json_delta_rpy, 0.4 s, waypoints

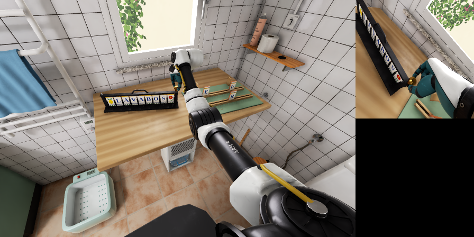R 699 -350 129, 0 0 -100, 99 16 0, 13, tips 14 27 124, 15 65 125, 7 45 64, -10 42 57, -22 42 51. Base. Camera 90 -42 570, 62 -33 -72, -45 -89 2

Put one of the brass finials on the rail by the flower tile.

{"arm": {"position": {"x": 0.2, "y": 0.3, "z": 0.0}, "grip": 0.09, "thumb": {"thumb_x": -16.0, "thumb_y": 4.0, "thumb_z": 0.0}, "index": {"index_x": 15.6, "index_y": -3.0, "index_z": 0.3}, "middle": {"middle_x": 0.0, "middle_y": 0.0, "middle_z": 3.4}, "ring": {"ring_x": 0.1, "ring_y": -0.9, "ring_z": 3.4}, "little": {"little_x": 1.0, "little_y": -1.1, "little_z": 3.0}}, "base": {"forward": 0.0, "left": 0.1, "turn_left": 0.0}}
